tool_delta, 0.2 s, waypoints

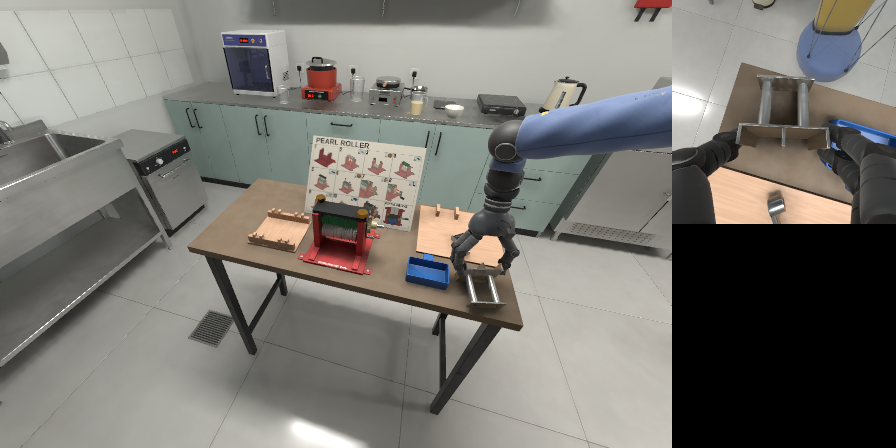R 408 579 512, -2 96 -27, -100 0 7, 93, tips 0 -60 177, 15 56 178, -15 56 178. Base. Head 2 39. Camera 650, 0 63 77, 100 0 0

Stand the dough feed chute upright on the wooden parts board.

R501500493500500500485t500531496i500473497m500474497 B500500500
